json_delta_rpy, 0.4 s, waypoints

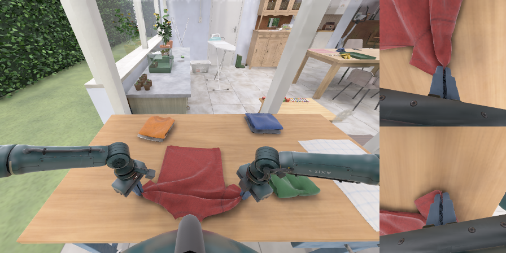R 362 -207 849, -2 7 -100, -93 -37 -1, 3. L 376 196 850, -3 -8 -100, -91 42 -1, 3. Base. Head 0 39. Camera 115 0 1384, 78 0 -63, 0 -100 0

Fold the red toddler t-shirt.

{"right": {"position": {"x": -11.0, "y": 0.2, "z": -1.7}, "rotation": {"roll": -1.3, "pitch": 3.1, "yaw": 0.4}, "grip": 0.02}, "left": {"position": {"x": -11.6, "y": -0.4, "z": -1.3}, "rotation": {"roll": 1.5, "pitch": 3.2, "yaw": 0.1}, "grip": 0.02}, "head": {"pan": 0.0, "tilt": 0.1}}
